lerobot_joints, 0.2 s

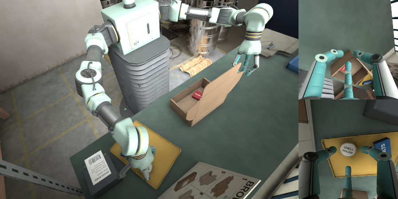R joints 97 34 -111 44 -104 99 -3, 641 -390 848, 0 0 -100, -94 34 0, 68, tips 0 -42 147, 37 21 147, -36 21 146. L joints 81 40 -57 83 -139 117 -10, 618 240 944, 26 -24 -94, 95 -13 29, 29, tips 0 23 146, 20 -11 147, -20 -11 147. Torso joints 259. Base. Camera 838 -431 1503, -54 31 -78, 59 80 -10
{"right_j1.pos": 97.3, "right_j2.pos": 34.4, "right_j3.pos": -110.7, "right_j4.pos": 44.3, "right_j5.pos": -104.3, "right_j6.pos": 99.2, "right_j7.pos": -2.9, "right_grip.pos": 48, "right_thumb_x.pos": 0.0, "right_thumb_y.pos": -41.9, "right_thumb_z.pos": 146.9, "right_index_x.pos": 37.1, "right_index_y.pos": 21.3, "right_index_z.pos": 147.0, "right_middle_x.pos": -36.3, "right_middle_y.pos": 20.9, "right_middle_z.pos": 146.3, "left_j1.pos": 80.7, "left_j2.pos": 39.7, "left_j3.pos": -56.8, "left_j4.pos": 82.9, "left_j5.pos": -139.2, "left_j6.pos": 117.0, "left_j7.pos": -9.7, "left_grip.pos": 21, "left_thumb_x.pos": 0.0, "left_thumb_y.pos": 22.7, "left_thumb_z.pos": 146.4, "left_index_x.pos": 19.6, "left_index_y.pos": -11.5, "left_index_z.pos": 146.7, "left_middle_x.pos": -19.6, "left_middle_y.pos": -11.3, "left_middle_z.pos": 146.7, "t1.pos": 259.2, "forward.pos": 0.0, "left.pos": 0.0, "turn_left.pos": 0.0}

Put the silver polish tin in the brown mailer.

{"right_j1.pos": 97.3, "right_j2.pos": 34.6, "right_j3.pos": -110.6, "right_j4.pos": 45.2, "right_j5.pos": -104.4, "right_j6.pos": 99.0, "right_j7.pos": -2.1, "right_grip.pos": 48, "right_thumb_x.pos": 0.0, "right_thumb_y.pos": -41.8, "right_thumb_z.pos": 147.0, "right_index_x.pos": 37.4, "right_index_y.pos": 21.9, "right_index_z.pos": 147.0, "right_middle_x.pos": -36.6, "right_middle_y.pos": 21.0, "right_middle_z.pos": 146.3, "left_j1.pos": 80.7, "left_j2.pos": 39.7, "left_j3.pos": -56.8, "left_j4.pos": 83.0, "left_j5.pos": -139.3, "left_j6.pos": 117.0, "left_j7.pos": -9.7, "left_grip.pos": 21, "left_thumb_x.pos": 0.0, "left_thumb_y.pos": 22.4, "left_thumb_z.pos": 146.0, "left_index_x.pos": 19.8, "left_index_y.pos": -11.7, "left_index_z.pos": 146.8, "left_middle_x.pos": -19.6, "left_middle_y.pos": -11.3, "left_middle_z.pos": 146.2, "t1.pos": 259.2, "forward.pos": 0.1, "left.pos": 0.0, "turn_left.pos": 0.0}
